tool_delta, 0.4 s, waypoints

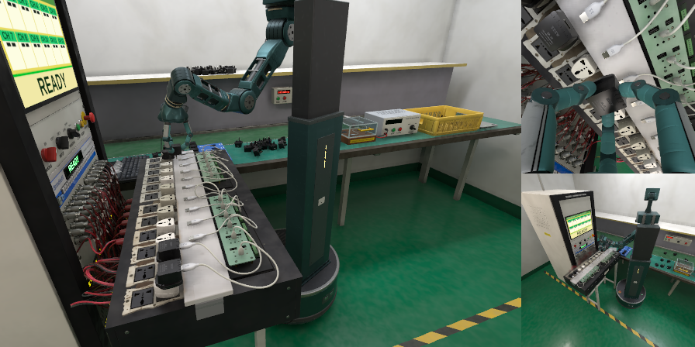R -312 316 947, -7 100 -2, 74 4 -67, 35, tips 0 -26 152, 20 12 151, -24 14 152. Base. Camera 540, -1 41 91, 100 2 0

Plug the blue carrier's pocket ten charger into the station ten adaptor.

R499495502500499500485t499523490i482490491m525478483 B500500500
